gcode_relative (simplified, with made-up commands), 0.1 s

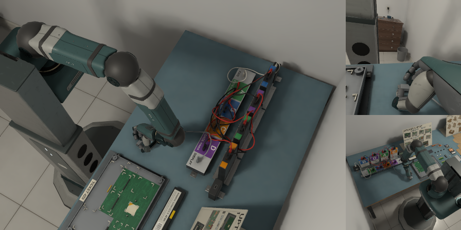R 22 -320 8, -42 28 -87, 56 83 -1, 14, tips 17 26 106, 17 68 108, 6 44 74. Base. Camera -385 -810 1431, 36 27 -89, 47 -88 -7

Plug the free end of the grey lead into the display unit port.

G91 G1 X3.2 Y-2.5 Z7.4 A0.0 B0.2 C0.5 S14.6
